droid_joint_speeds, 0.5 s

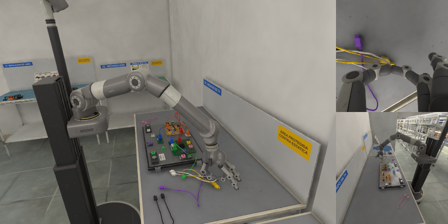R joints 34 67 1 63 -15 48 -6, 678 -415 40, 13 -10 -99, 77 -61 16, 0, tips 0 -13 158, 30 97 175, 0 6 160, -30 94 176. Torso joints 882. Base. Camera 302 -1188 739, 18 92 -36, 98 -21 -6

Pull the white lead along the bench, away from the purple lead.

[-0.04, 0.06, -0.13, -0.10, 0.06, -0.02, 0.31, 1.00, 0.000, 0.000, 0.000, 0.000, -0.007, 0.002, 0.000, 0.000, 0.000, 0.000, 0.000, 0.000, 0.000, 0.000, 0.000, 0.000]
